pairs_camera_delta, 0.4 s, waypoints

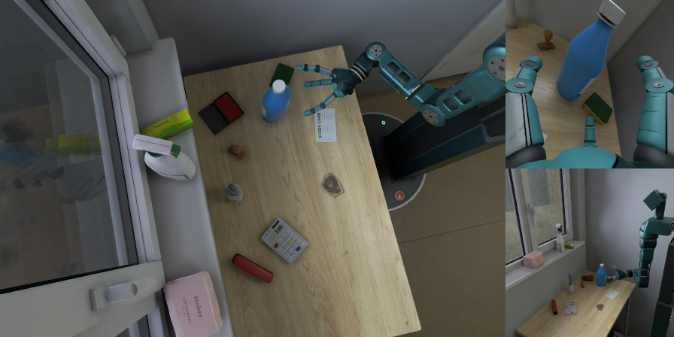R 176 -267 1308, -95 12 28, -7 -98 18, 148, tips 0 -85 152, 73 42 153, -73 42 153. Camera 1392, 1 -18 -98

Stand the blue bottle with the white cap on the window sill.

position x=-86 y=+11 z=+26 rotation rx=+0.0 ry=+0.8 rz=-0.1 thumb thumb_x=+0 thumb_y=+0 thumb_z=+0 index index_x=+1 index_y=+0 index_z=+0 middle middle_x=+0 middle_y=+0 middle_z=+0
